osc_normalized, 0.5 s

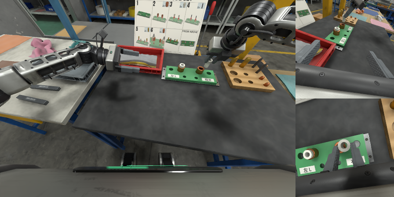R 532 -300 924, 46 -8 -88, -17 -98 0, 27. L 504 51 938, 7 -98 -21, -100 -7 0, 110. Base. Head 0 55. Camera 112 0 1204, 57 0 -82, 0 -100 0

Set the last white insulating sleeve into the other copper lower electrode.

[0.009, 0.106, -0.028, 0.000, 0.000, 0.000, 0.66, 0.000, 0.000, 0.000, 0.000, 0.000, 0.000, -1.00, 0.000, 0.000, 0.000, 0.000, 0.000]
